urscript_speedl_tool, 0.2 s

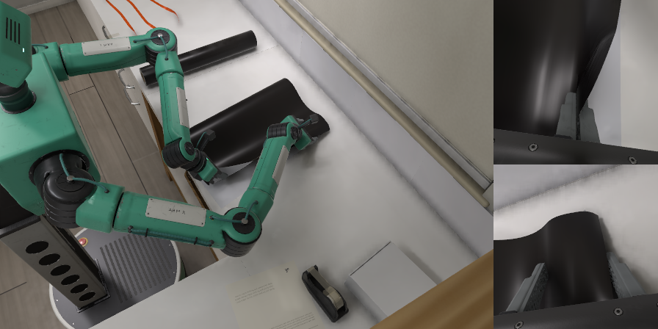R 198 1107 921, 49 63 60, 58 28 -77, 70. L -89 1101 735, 54 82 20, 55 -17 -82, 2. Camera 1134, -1 82 58, 100 1 0

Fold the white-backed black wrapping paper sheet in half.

speedl(in_tool([0.005, 0.018, 0.001, 0.08, -0.36, 0.08]), a=5) # right
rq_move(107) # right
speedl(in_tool([-0.012, 0.024, 0.011, -0.06, -0.01, -0.06]), a=5) # left
rq_move(255) # left
